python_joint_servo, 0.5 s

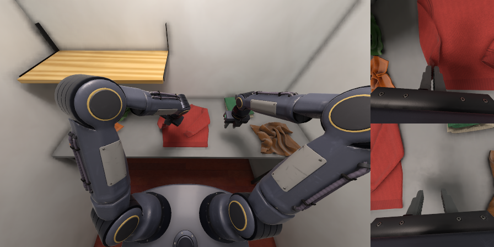R joints -4 19 -5 108 -26 45 15, 462 -251 913, 17 0 -98, -1 -100 0, 36. L joints -35 38 -7 101 -50 59 37, 485 104 917, 28 38 -88, -31 -83 -46, 4. Torso joints 462. Base. Head 0 52. Camera 48 -1 1468, 61 0 -79, 0 -100 0
right.servo_j([-0.066, 0.339, -0.095, 1.881, -0.451, 0.781, 0.255])
right.gripper.move(0.036)
left.servo_j([-0.613, 0.665, -0.126, 1.757, -0.873, 1.032, 0.649])
left.gripper.move(0.004)
torso.move(0.462)
base.move(0.000, 0.000, 0.000)
head.move(0.000, 0.908)

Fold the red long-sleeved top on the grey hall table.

right.servo_j([-0.065, 0.341, -0.095, 1.882, -0.451, 0.778, 0.256])
left.servo_j([-0.730, 0.813, -0.104, 1.757, -0.991, 1.019, 0.683])
left.gripper.move(0.006)
head.move(0.002, 0.906)
